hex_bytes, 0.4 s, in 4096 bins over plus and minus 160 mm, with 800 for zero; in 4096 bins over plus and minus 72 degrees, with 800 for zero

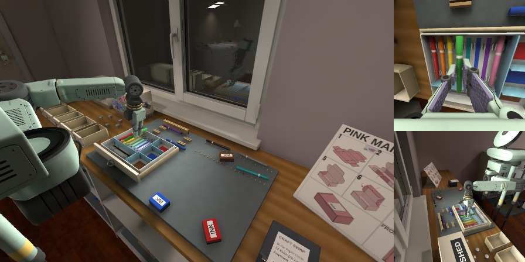R -294 475 733, -16 98 13, 78 20 -60, 12. Base. Camera 563, 0 54 84, 100 0 0

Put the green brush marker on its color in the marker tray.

7FF7EC8FB80E7F2803EC9800800800
